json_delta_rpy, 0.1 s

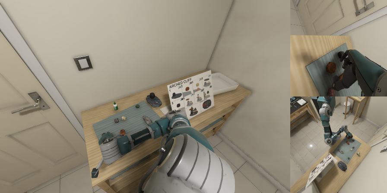R 414 -215 43, 0 -38 -93, 100 1 0, 35, tips 15 13 110, 15 81 111, 6 43 74, -10 40 66, -22 39 60. Base. Head -57 41. Camera 97 -75 671, 41 -63 -66, -84 -54 0

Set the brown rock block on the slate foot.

{"arm": {"position": {"x": 0.0, "y": 0.2, "z": -2.1}}}
